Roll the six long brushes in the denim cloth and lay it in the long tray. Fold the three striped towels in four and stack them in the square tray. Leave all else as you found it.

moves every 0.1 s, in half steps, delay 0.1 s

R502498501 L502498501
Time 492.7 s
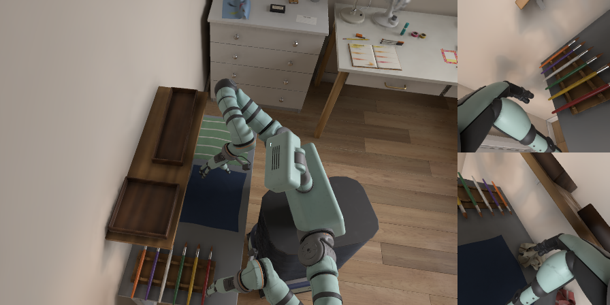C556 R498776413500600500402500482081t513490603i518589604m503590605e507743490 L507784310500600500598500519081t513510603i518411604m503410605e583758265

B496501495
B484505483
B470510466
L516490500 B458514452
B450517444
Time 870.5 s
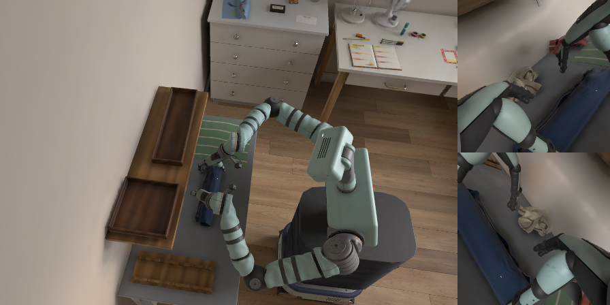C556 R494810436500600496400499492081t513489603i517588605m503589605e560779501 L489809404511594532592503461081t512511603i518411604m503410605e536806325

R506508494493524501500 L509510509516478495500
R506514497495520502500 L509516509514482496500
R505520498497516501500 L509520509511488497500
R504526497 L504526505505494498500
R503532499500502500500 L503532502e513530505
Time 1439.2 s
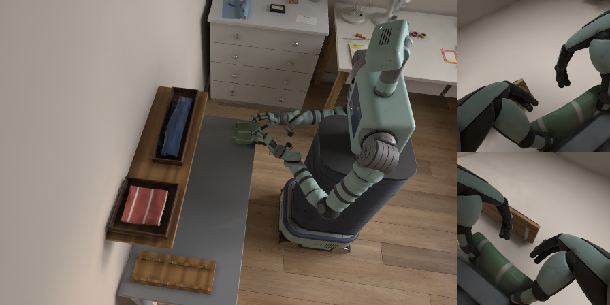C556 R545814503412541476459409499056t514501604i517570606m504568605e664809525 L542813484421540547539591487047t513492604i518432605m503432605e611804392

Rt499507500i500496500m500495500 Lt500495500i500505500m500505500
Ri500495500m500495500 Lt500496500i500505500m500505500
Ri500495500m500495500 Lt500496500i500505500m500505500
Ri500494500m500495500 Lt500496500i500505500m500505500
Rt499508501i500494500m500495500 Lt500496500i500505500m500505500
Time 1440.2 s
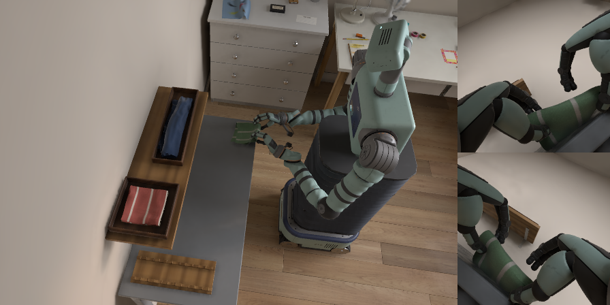C556 R545814503412540476459409499040t514501604i517554606m504553606e664809525 L542813484421540547539591487020t513480604i518448606m503447605e611804392

Ri500493499m500494499 Lt500495500i500506500m500505500
Ri500493499m500494499 Lt500495500i500506500m500505500
Ri500493500m500495500 Lt500495500i500506500m500505500
Rm500496500 Lt500495500i500507499m500505500
Ri500494499m500496500 Lt500495500i500507498m500505500
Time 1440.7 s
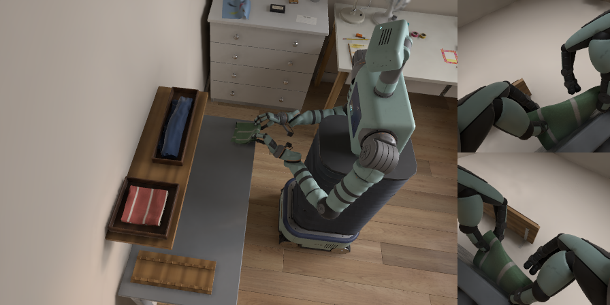C556 R545813503412540476459409499032t514500604i518545606m504544605e664809525 L542813484421540547539591487006t513474605i518456606m503454605e611804392

Ri500494498m500495500 Lt500494500m500505500
Rm500495500 Lt500493500m500506500
Rt499505500m500500499 Lt500492498i499505498m500503498
Rt499511500i500496498m500500498 Lt501484495i498509496m501505497
Rt499517500i499493497m500499498 Lt502477492i498513494m501508495
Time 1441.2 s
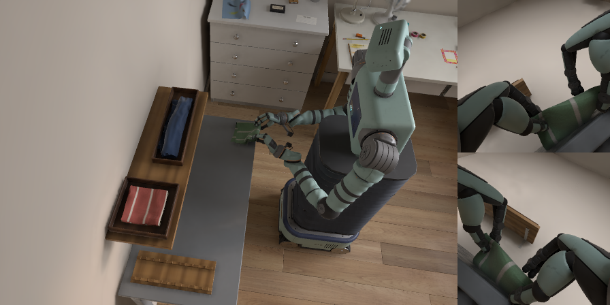C556 R545814503412540476459409499026t514500604i518538604m504539605e664809525 L542813484421540547539591487003t513474606i518459605m503458606e611804392

Rt500520499i499491496m500496498 Lt502477492
Rt501518498m500493499
Rt501515497i499495497m500494499
R504496500 L504496500
Rt500511497
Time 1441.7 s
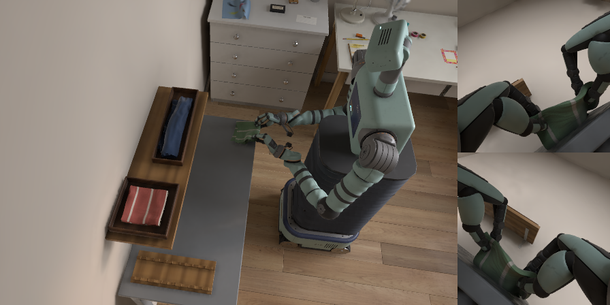C556 R545813503411540476459409499002t513519604i517532602m503534603e664809525 L542813484421540547539591487002t513473606i517459605m504458606e611804392

R503498499t501512497 L503498499
R504500497 L503500499
R505500498 L504500500
R504500500 L504500500
R503502499 L503500499
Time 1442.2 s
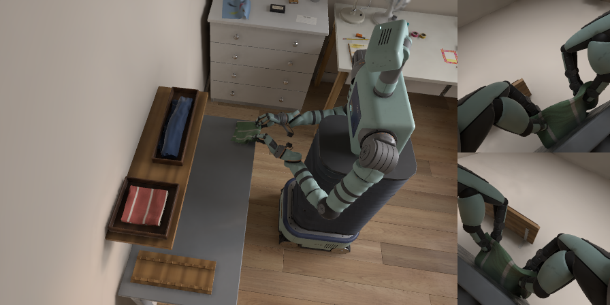C556 R545814503411540476459409499001t513520603i517533602m503534603e664809525 L542814484421540547539591487002t513473606i517459605m504458606e612804392

R503502499 L503500499
R503500499 L504500500
R504500500 L504502500
R504500500
R503500499 L503500499
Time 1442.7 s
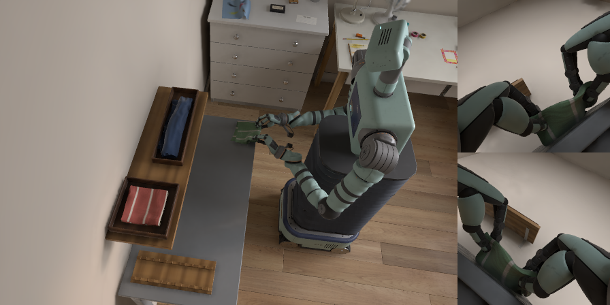C556 R546815503411540476459409499001t513520603i517533602m503534603e665809524 L543815484421540547539591487002t513473606i517459605m504458606e612804392

R503500499 L503500499
R504500500 L504500500
R504500500 L504500500
R503500499 L503500499
R503500499 L503500499
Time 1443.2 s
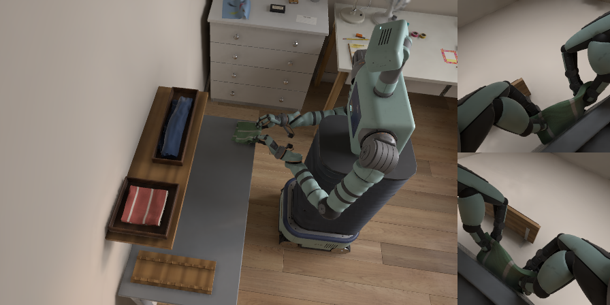C556 R546816503411540476459409499001t513520603i517533602m503534603e665809524 L544816484421540547539591487002t513473606i517459605m504458606e613804392

R503500499 L503502499
R503502499 L503502499
L503500499
R503498499
R503498499
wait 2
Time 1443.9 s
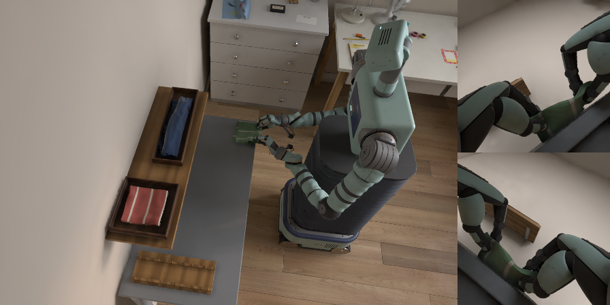C556 R547817503411540476459409499001t513520603i517533602m503534603e665809524 L544817483421540547539591487002t513473606i517459605m504458606e613804392

hold
R497486501 L497486501
R495474502501500498500 L495474502499500497500
R492466502500500496500 L490466501497500496500
R489460503500500496500 L490460501497500496500
R487458502500500496500 L487458502499500497500
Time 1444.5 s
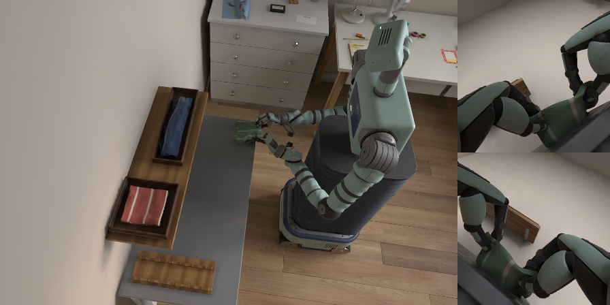C556 R545813503412541476458409498001t513520603i517533602m503534603e665809526 L542812484422542547540591487002t513473606i517459605m504458606e612804392

R487458502500500496500 L487458502500500496500e485494498
R487456502500500496500 L487456502498500495500
R487458502500500496500 L488456500497500496500
R487458502 L487458502499500497500
R487458502499500497500 L486458501499500497500
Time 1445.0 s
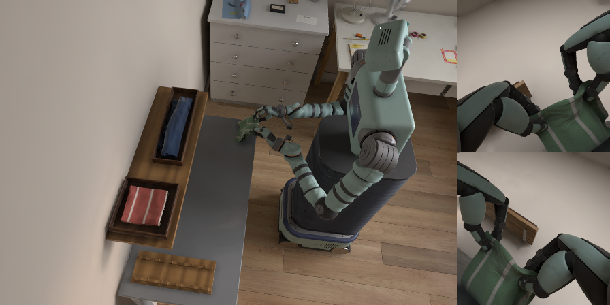C556 R541801504414546476453412498001t513520603i517533602m503534603e659809534 L538801484424546546544588485002t513473606i517459605m504458606e608802391

R486456501500500496500 L487458502499500497500
R486458501 L487456502499500497500
R487458502501500498500 L487458502499500497500e474488502
R487456502499500497500 L487458499499500497500e471486502
R487458502 L486456501499498497500e473486503
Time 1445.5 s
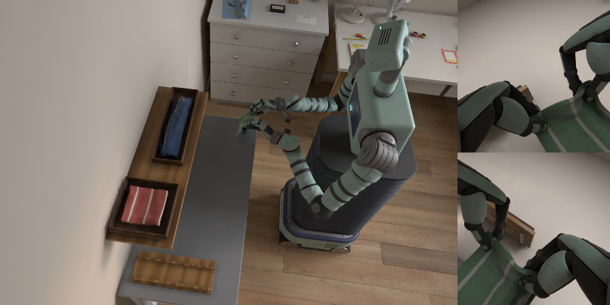C556 R537791504416548476451413498001t513520603i517533602m503534603e652809539 L534791485426548546547587484002t513473606i517459605m504458606e603801392

R487458502501500498500 L487456502
R487458502502500497500 L487458502499500497500
R487458502500500496500 L487458502
R488462500 L490464501499500497500
R493470501 L493470501
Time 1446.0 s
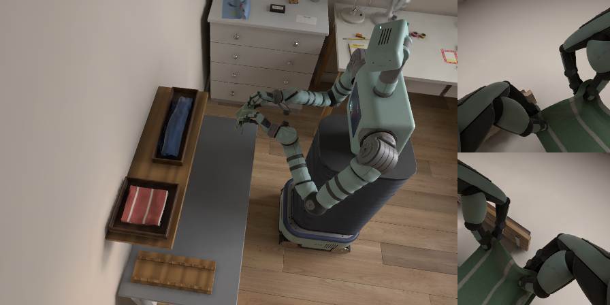C556 R533780505418551476448415498001t513520603i517533602m503534603e643807544 L530780485427551545549586484002t513473606i517459605m504458606e597797394

R497482501
L501492498500500500500
hold
hold
hold
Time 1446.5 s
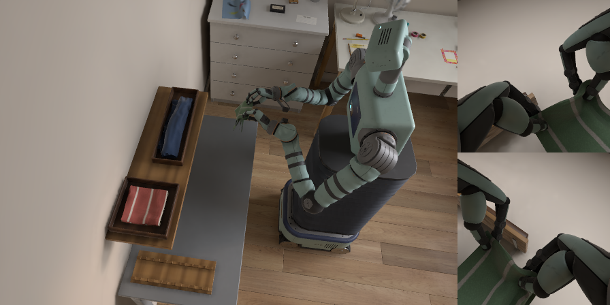C556 R532777505418551476448415498001t513520603i517533602m503534603e639807544 L529776486427552545550585484002t513473606i517459605m504458606e594796394

hold
hold
hold
hold
hold
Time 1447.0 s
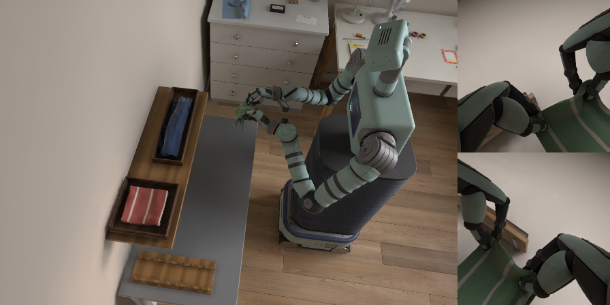C556 R532777505418551476448415498001t513520603i517533602m503534603e639807544 L529777486427552545550585484002t513473606i517459605m504458606e594796394

hold
hold
hold
hold
R503498499501500498500
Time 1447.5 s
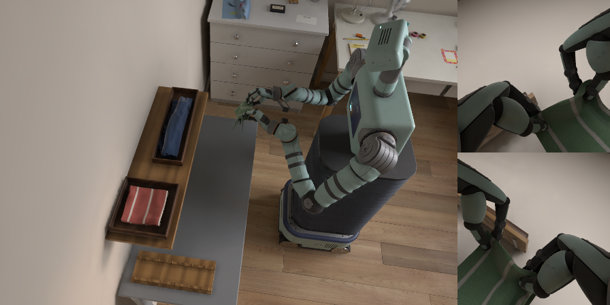C556 R532777505418551476448415498001t513520603i517533602m503534603e639807544 L529777486427552545550585484002t513473606i517459605m504458606e594796394

hold
hold
hold
hold
hold
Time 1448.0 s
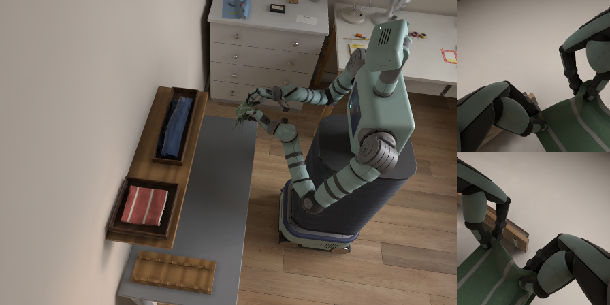C556 R532777505418552476447415498001t513520603i517533602m503534603e639807545 L529777486427552545550585484002t513473606i517459605m504458606e594796394

R498484499 L499484497
R493470496 L494470494499500497500
R489454491499500497500 L488454493e470478497
R485440490 L484440491499500497500e461470497
R483432489499500497500 L483434489499500497500e462468499
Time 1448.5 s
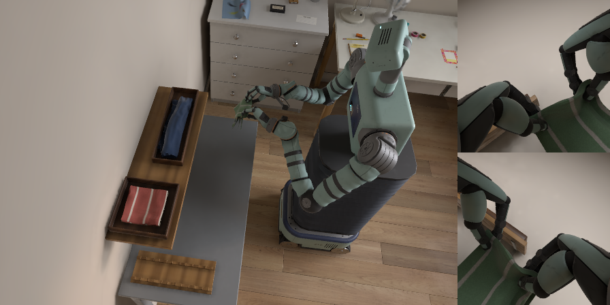C556 R529770504419553476446416498001t513520603i517533602m503534603e631805545 L527770485428553545551584483002t513473606i517459605m504458606e589791394

R483430489500500496500 L484430487499500497500e461468501
R482430488 L483430486499500497500e461464501
R483430486501502498500 L483430486499500497500
R484428484501502498500 L481428485499500497500
R484430484499500497500e431462489 L482430483
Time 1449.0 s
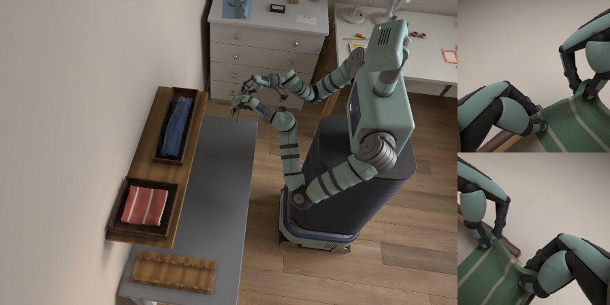C556 R524753501420555476444417498001t513520603i517533602m503534603e616800542 L522753481430555544554582483002t513473606i517459605m504458606e580784394

R483430481499500497500e428450506 L483430481498500499500
R481432480501500498500e432448503 L484430480499500497500
R481432480501500498500e439450487 L484432480
R484432480e443450480 L482432479
R485430478501500498500e442442493 L482432479498498499500
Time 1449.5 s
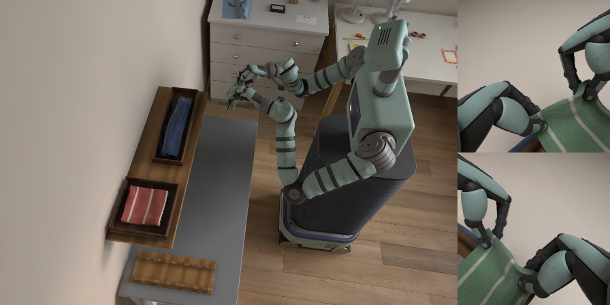C556 R519735496422558477441419498001t513520603i517533602m503534603e598788539 L516735476431557544556581482002t512473606i517459605m504459606e572772393

R482432479e444436499 L483432477
R482432479499500497500e452440487 L484430480499500497500
R484432480 L482432479
R486434481 L484434480
R486438481500500500500e466442488 L486438481501500498500
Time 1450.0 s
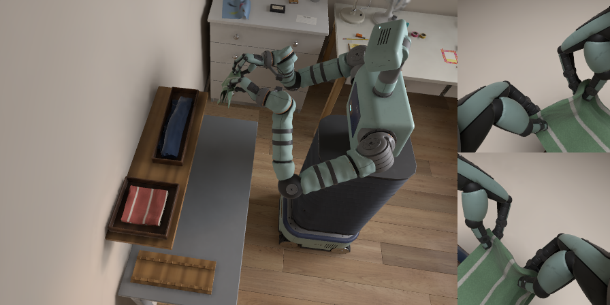C556 R513716490423559477439421498001t513520603i517533602m503534603e582769534 L510716470432559543558580481002t512473606i517459605m504459606e564756392

R490450485e474450497 L490450485
R494464490500500500500 L494464490
R498480495 L498480495
L501492498
hold
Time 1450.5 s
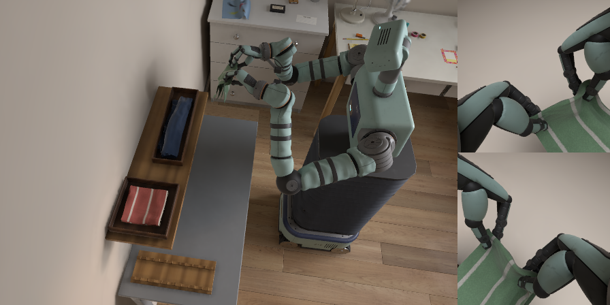C556 R510707486424560477439421498001t513520603i517533602m503534603e578761532 L507706467433560544558579481002t512473606i517459605m504459606e562750391

hold
L503498502498500499500
hold
R503496502
R505496503
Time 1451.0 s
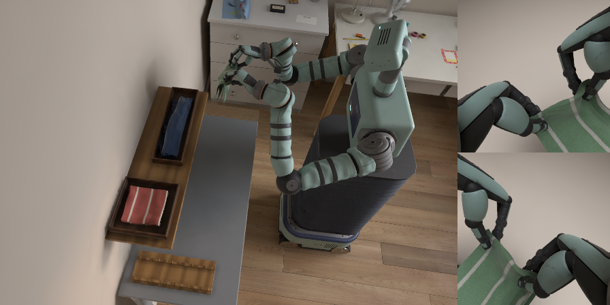C556 R510707486423560477439421498001t513520603i517533602m503534603e578761532 L507707467433560543559579481002t512473606i517459605m504459606e562750391

hold
hold
hold
hold
hold
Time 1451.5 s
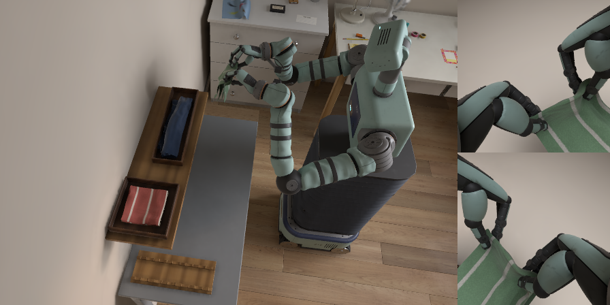C556 R510707487423560477439421498001t513520603i517533602m503534603e578761532 L507707467433560543559579481001t512473606i517459605m504459606e562750391

hold
hold
hold
hold
B500502500
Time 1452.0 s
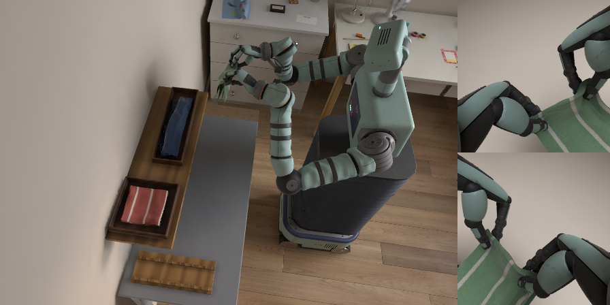C556 R510707487423560477439421498001t513520603i517533602m503534603e578761532 L507707467433560543559579481001t512473606i517459605m504459606e562750391

B502507500
B504515500
R499498493 B506524499
R498498487501500498500 B508532499
B510539499
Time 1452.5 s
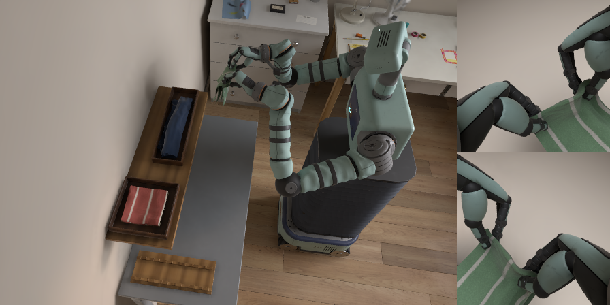C556 R508707482423560477439421498001t513520603i517533602m503534603e576761527 L506706463433560543558579481001t512473606i517459605m504459606e560750386

B511546499
R503498499 B513552499
B514556499
B515560499
B516564499
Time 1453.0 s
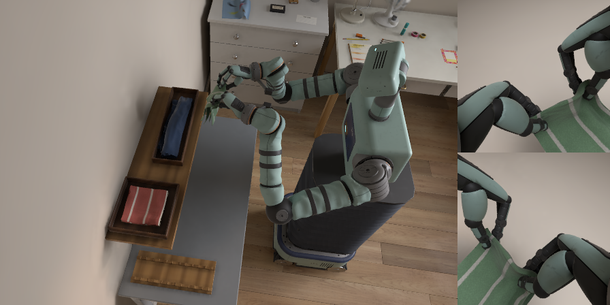C556 R499707457424560477438421498001t513520603i517533602m503534603e566761502 L496706437433560543558579481001t513473606i517459605m504459606e550750361

B517566499
B517568499
B517568499
B517567499
B516565499
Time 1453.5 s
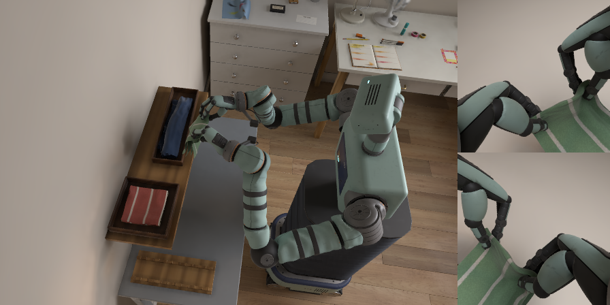C556 R485707422424560477438421498001t513520603i517533602m503534603e553761467 L482707402433560544558579481001t513473606i517459605m504459606e536750327

B516562499
B515559499
B513554499
B512548499
B511542500
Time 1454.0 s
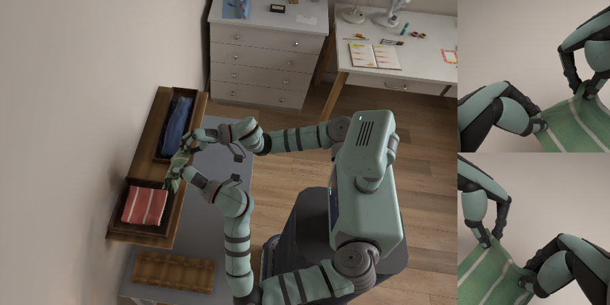C556 R472707390424560478438421498001t513520603i517533602m503534603e541761435 L469707370434560544558579480001t513473606i517459605m504459606e524750295

B509535500
B507527499
B505520499
B503512500
hold
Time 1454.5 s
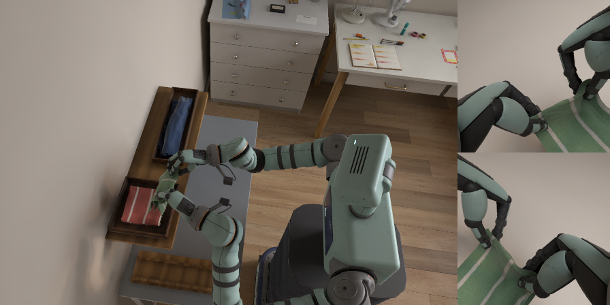C556 R466707373423560478438421499001t513520603i517533602m503534603e534761419 L462707354434560544558579480001t513473606i517459605m504459606e516750278

hold
hold
hold
hold
hold
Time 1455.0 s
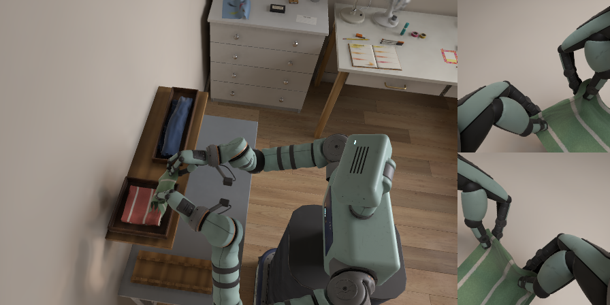C556 R466707373423560478438421499001t513520603i517533602m503534603e534761417 L463706354434560544558579480001t513473606i517459605m504459606e516750277

hold
hold
hold
hold
hold
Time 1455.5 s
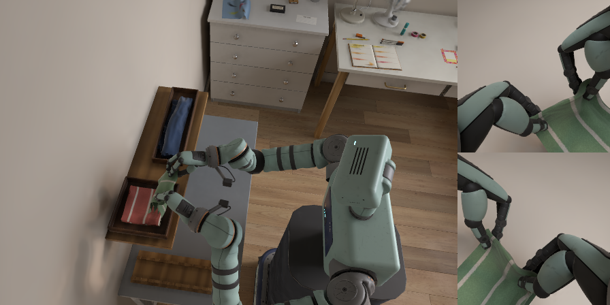C556 R465707373423560478438421499001t513520603i517533602m503534603e534761417 L462707353434560544558579480001t513473606i517459605m504459606e516750277

hold
hold
hold
hold
R492498502 L492498502
R479500504 L480500503
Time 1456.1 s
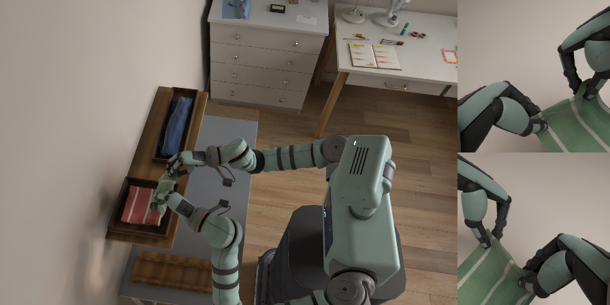C556 R465707373423560478438421499001t513520603i517533602m503534603e534761418 L462707353434560544558579480001t513473606i517459605m504459606e516750277

R468500508 L469500503
R461500508500498500500 L460500505500498500500
R457502508 L458502506
R456502510 L456502505
R457502508499498502500 L458504506
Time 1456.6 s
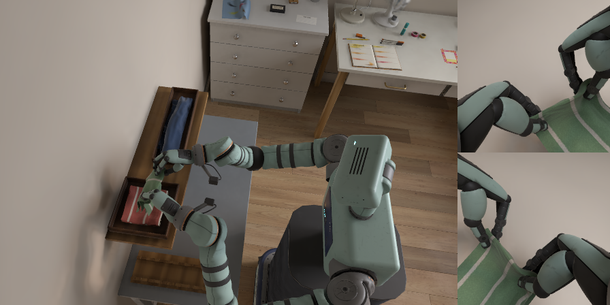C556 R453708375424561477438422498001t513520603i518534602m503534603e533757420 L450708355434561544559579480001t513473606i517459605m504459606e515748280

R457504508 L458504506
R457506508 L458506506
R457510508 L458510506500498500500
R457514508 L459512505
R458514509 L459514505
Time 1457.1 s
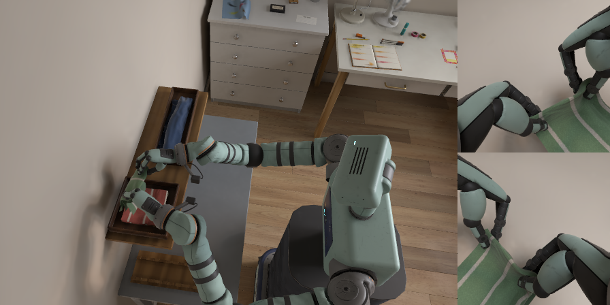C556 R441711376424560476438421498001t513520603i518534602m503534603e532754420 L439711356433561543559578481001t513473606i517459605m504459606e514747283

R459516507 L460516505
R462518506 L463518505
R470514504 L470514504
R480508503 L480508503
R492502502 L491502500
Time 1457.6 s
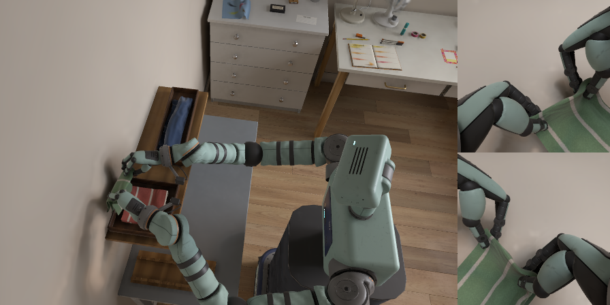C556 R430716378424560476438421498001t513520603i518534602m503534603e530751419 L427716358433561543559578481001t513473606i517459605m504459606e514745287

L500498500
hold
hold
hold
hold
